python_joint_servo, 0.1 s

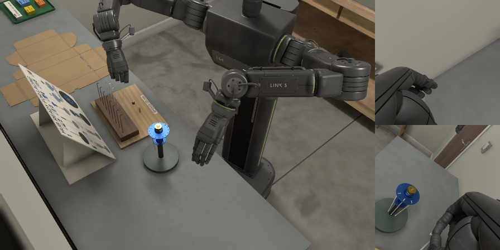R joints 121 74 -108 115 114 -63 -18, 451 -245 304, -1 -1 -100, 55 84 -1, 0, tips 14 33 90, 16 43 92, 6 38 53, -9 36 47, -18 35 43. L joints 129 43 -114 107 85 -68 64, 547 159 346, 0 0 -100, -100 0 0, 81, tips 13 10 103, 18 -89 104, 3 -90 105, -11 -90 102, -24 -88 86. Torso joints 785. Base. Camera 1070 479 1155, -52 -39 -76, -60 80 0
right.servo_j([2.117, 1.289, -1.877, 2.007, 1.986, -1.097, -0.313])
right.gripper.move(0.000)
right.move_thumb(0.014, 0.033, 0.090)
right.move_index(0.016, 0.043, 0.092)
right.move_middle(0.006, 0.038, 0.053)
right.move_ring(-0.009, 0.036, 0.047)
right.move_little(-0.018, 0.035, 0.043)
left.servo_j([2.256, 0.754, -1.997, 1.865, 1.478, -1.183, 1.124])
left.gripper.move(0.081)
left.move_thumb(0.013, 0.010, 0.103)
left.move_index(0.018, -0.089, 0.104)
left.move_middle(0.003, -0.090, 0.105)
left.move_ring(-0.011, -0.090, 0.102)
left.move_little(-0.024, -0.088, 0.086)
torso.move(0.785)
base.move(0.000, 0.000, 0.000)

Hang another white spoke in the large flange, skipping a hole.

right.servo_j([2.122, 1.079, -1.876, 1.960, 1.985, -1.010, -0.184])
right.move_thumb(0.016, 0.042, 0.085)
right.move_index(0.018, 0.034, 0.086)
right.move_middle(0.005, 0.038, 0.054)
left.servo_j([2.258, 0.755, -1.996, 1.866, 1.480, -1.184, 1.123])
